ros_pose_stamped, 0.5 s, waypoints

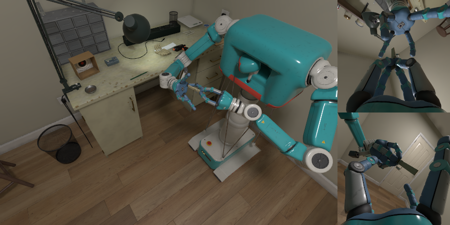R 455 -42 970, -7 96 26, 99 9 -8, 83, tips 0 -52 123, 96 0 108, 0 45 123, -96 0 109. L 440 -6 1001, 50 -86 11, 2 -12 -99, 4, tips 0 8 123, 5 0 122, 0 -9 123, -5 0 123. Camera 881 372 1540, -37 -52 -77, -82 57 1
right_pose: {position: {x: 0.4546, y: -0.0425, z: 0.9696}, orientation: {x: -0.431, y: -0.427, z: -0.519, w: 0.602}}
right_gripper: {position: 0.0828}
right_thumb: {thumb_x: 0.0000, thumb_y: -0.0516, thumb_z: 0.1232}
right_index: {index_x: 0.0961, index_y: 0.0000, index_z: 0.1085}
right_middle: {middle_x: 0.0000, middle_y: 0.0446, middle_z: 0.1232}
right_ring: {ring_x: -0.0961, ring_y: 0.0000, ring_z: 0.1085}
left_pose: {position: {x: 0.4401, y: -0.0055, z: 1.0014}, orientation: {x: -0.187, y: 0.640, z: -0.723, w: 0.180}}
left_gripper: {position: 0.0035}
left_thumb: {thumb_x: 0.0000, thumb_y: 0.0083, thumb_z: 0.1225}
left_index: {index_x: 0.0054, index_y: 0.0000, index_z: 0.1223}
left_middle: {middle_x: 0.0000, middle_y: -0.0087, middle_z: 0.1229}
left_ring: {ring_x: -0.0052, ring_y: 0.0000, ring_z: 0.1230}

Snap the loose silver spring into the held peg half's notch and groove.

right_pose: {position: {x: 0.4447, y: -0.0431, z: 0.9697}, orientation: {x: -0.377, y: -0.417, z: -0.484, w: 0.671}}
right_gripper: {position: 0.0466}
right_thumb: {thumb_x: 0.0000, thumb_y: -0.0333, thumb_z: 0.1233}
right_index: {index_x: 0.0956, index_y: 0.0000, index_z: 0.1090}
right_middle: {middle_x: 0.0000, middle_y: 0.0218, middle_z: 0.1234}
right_ring: {ring_x: -0.0966, ring_y: 0.0000, ring_z: 0.1089}
left_pose: {position: {x: 0.4295, y: -0.0074, z: 0.9991}, orientation: {x: -0.195, y: 0.641, z: -0.722, w: 0.173}}
left_gripper: {position: 0.0000}
left_thumb: {thumb_x: -0.0020, thumb_y: -0.0147, thumb_z: 0.1055}
left_index: {index_x: -0.0246, index_y: -0.0040, index_z: 0.0962}
left_middle: {middle_x: -0.0040, middle_y: 0.0273, middle_z: 0.0900}
left_ring: {ring_x: 0.0298, ring_y: -0.0040, ring_z: 0.0900}
